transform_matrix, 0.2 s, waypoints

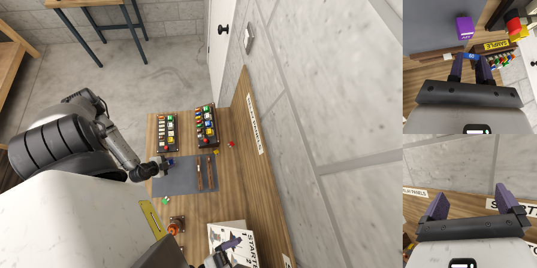R 196 -156 393, 92 -11 38, -19 -97 17, 94. L 148 271 91, 69 4 -72, 35 86 38, 28. Base. Head 56 69. Camera 191 47 906, 20 30 -93, 83 -56 0
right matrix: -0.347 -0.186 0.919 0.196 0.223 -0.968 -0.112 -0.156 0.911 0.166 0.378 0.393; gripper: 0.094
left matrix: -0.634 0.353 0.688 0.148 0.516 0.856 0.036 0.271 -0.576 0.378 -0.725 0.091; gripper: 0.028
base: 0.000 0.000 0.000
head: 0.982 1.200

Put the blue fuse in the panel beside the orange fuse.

right matrix: -0.347 -0.187 0.919 0.196 0.223 -0.968 -0.113 -0.156 0.911 0.165 0.377 0.393
left matrix: -0.559 0.487 0.671 0.160 0.752 0.639 0.163 0.314 -0.349 0.596 -0.723 0.104; gripper: 0.022
head: 0.980 1.200
